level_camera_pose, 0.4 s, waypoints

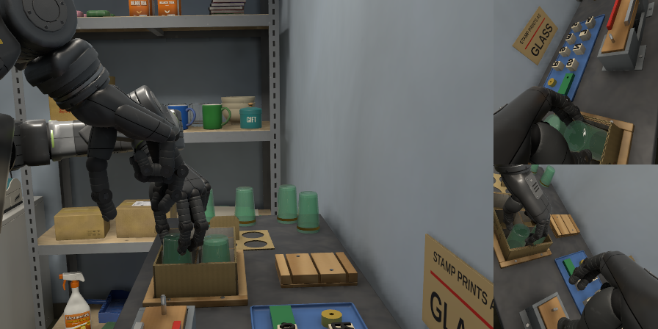R -128 133 552, 0 100 0, 80 0 61, 47, tips 15 16 124, 24 78 126, 6 78 126, -10 40 66, -21 39 60. L -113 240 742, 0 100 -1, -73 0 68, 35, tips 15 -21 124, 24 -70 126, 6 -71 125, -10 -42 56, -22 -42 51. Base. Camera 328, 0 16 99, 100 2 0
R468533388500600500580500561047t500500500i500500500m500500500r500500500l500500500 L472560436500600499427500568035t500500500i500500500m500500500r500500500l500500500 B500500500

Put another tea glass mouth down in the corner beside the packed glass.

R468533388500600500579500561047r500500499 L472561436500600499427500568020t502487497i498507498m500506498r500501500l501501500
